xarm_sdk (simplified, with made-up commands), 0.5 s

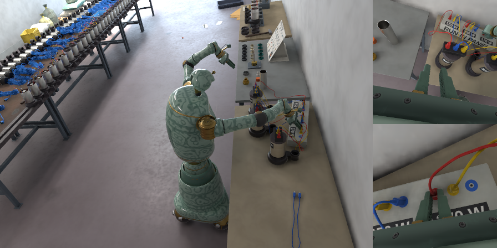R 737 -154 80, 48 -32 -82, -56 -83 0, 12. L 455 346 387, 60 -22 -77, -34 -94 1, 20. Base. Camera -127 -1550 1428, 6 79 -61, 96 -20 -17
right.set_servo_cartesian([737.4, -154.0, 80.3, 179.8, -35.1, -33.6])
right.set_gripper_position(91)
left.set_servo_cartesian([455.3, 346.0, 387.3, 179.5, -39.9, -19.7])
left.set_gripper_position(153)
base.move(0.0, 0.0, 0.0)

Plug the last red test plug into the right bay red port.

right.set_servo_cartesian([736.9, -153.8, 81.5, 179.9, -35.5, -33.7])
right.set_gripper_position(207)
left.set_servo_cartesian([455.0, 346.2, 387.4, 179.5, -39.9, -19.7])
base.move(-0.1, -0.1, 0.0)
